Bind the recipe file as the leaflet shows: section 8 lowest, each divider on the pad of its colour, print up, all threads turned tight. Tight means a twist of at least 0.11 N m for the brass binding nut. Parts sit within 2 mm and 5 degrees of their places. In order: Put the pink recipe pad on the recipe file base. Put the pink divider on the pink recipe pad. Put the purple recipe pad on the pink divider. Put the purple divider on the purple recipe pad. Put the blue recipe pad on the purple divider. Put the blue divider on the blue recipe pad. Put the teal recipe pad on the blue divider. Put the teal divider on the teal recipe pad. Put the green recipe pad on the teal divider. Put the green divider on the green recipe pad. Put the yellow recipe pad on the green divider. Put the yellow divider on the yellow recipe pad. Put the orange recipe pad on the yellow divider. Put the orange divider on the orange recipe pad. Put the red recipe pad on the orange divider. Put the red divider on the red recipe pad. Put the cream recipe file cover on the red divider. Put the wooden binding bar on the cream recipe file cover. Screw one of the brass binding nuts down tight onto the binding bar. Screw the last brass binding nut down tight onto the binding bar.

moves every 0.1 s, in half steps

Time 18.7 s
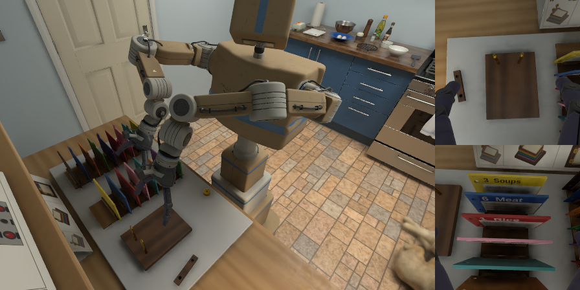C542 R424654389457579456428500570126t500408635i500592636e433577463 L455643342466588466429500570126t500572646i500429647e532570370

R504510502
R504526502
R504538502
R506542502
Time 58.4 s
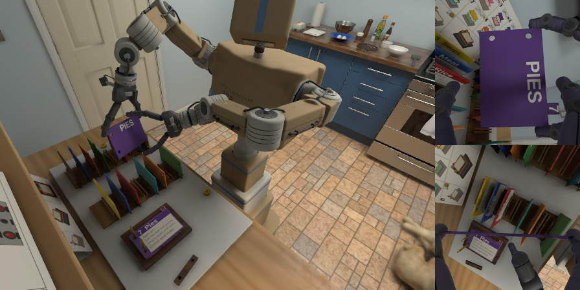C542 R424614400478596484534523591126t500416640i500583640e452548465 L435622398405524478469411534126t500572646i500429647e531586364

R504498502 L468500498
L474502494
L488500497
hold
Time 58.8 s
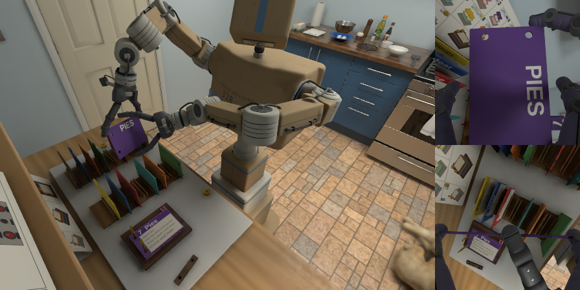C542 R424614400478596484534523591126t500416640i500583640e452548465 L429623397405524479470411534126t500572646i500429647e530585367

hold
hold
hold
hold
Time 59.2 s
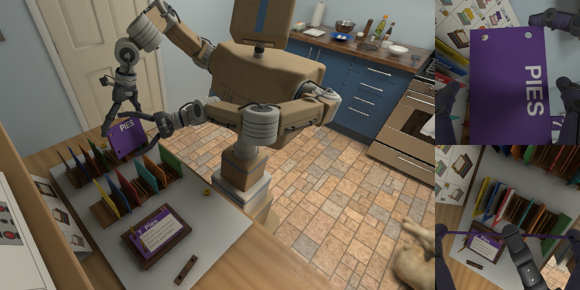C542 R424614400478596484534523591126t500416640i500583640e452548465 L429623397405524479470411534126t500572646i500429647e530585367

R503498503
R502500505
hold
hold
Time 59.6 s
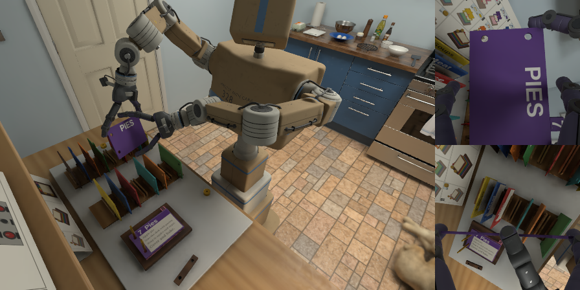C542 R424614400478596484534523591126t500416640i500583640e451548466 L429623397405524479470411534126t500572646i500429647e530585367

hold
L504498500501502503500t500488500i500511500
L504496500502502505500
L503496499t500490499i500510499
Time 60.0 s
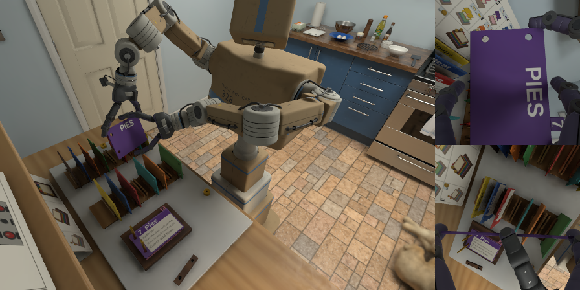C542 R424614400478596484534523591126t500416640i500583640e451548466 L429623397405523480472410533108t500562647i500437648e530584366

Lt500501500i500499500
Lt500499501i500505501
Lt500497501i500507501
hold
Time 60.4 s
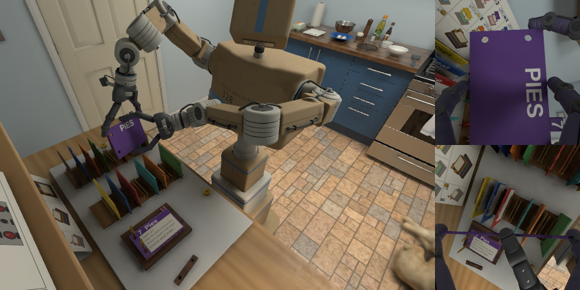C542 R424614400478596484534523591126t500416640i500583640e451548466 L429623397405522480472410533101t500560647i500443648e530584366

Lt500501499i500496499
L504496502t500499500i500501500
Lt500495500i500506500
Lt500494500i500508500
Lt500494500i500508500
Lt500494500i500508500
Li500509501
hold
Lt500495501i500507501
Lt500496501i500506501
L501498503i500505500
Lt500497500
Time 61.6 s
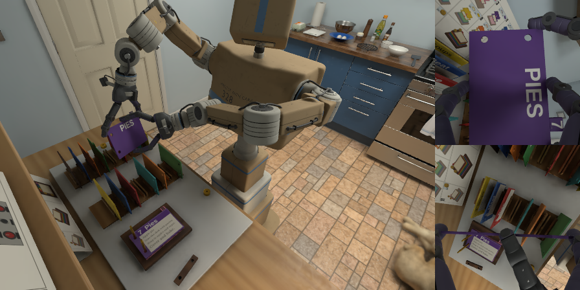C542 R424614400478596484534523591126t500416640i500583640e451548466 L429623397405522480472410533098t500558646i500443647e530584366

Lt500496500
L504496502i500505501
Lt500497501i500504501
Rt500503501i500496502 Lt500495501i500508501
R504496502t500499500i500500501 Lt500494501i500509501
Rt500498498i500502498 Li500510501
R503494503t500496497i500503497
Rt500496497i500504497
